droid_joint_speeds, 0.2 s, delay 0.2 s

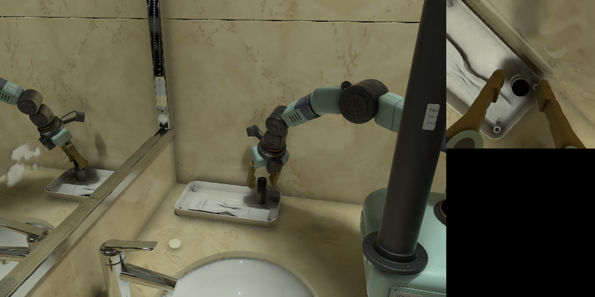R joints -61 68 55 -20 37 44, 334 394 77, 35 21 -91, 51 -86 0, 48. Torso joints 774. Camera -548 271 594, 87 23 -43, 25 -97 -2

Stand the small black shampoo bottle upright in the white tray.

[-0.03, -0.81, 0.73, 0.02, 0.07, 0.00, 0.33, 0.000]
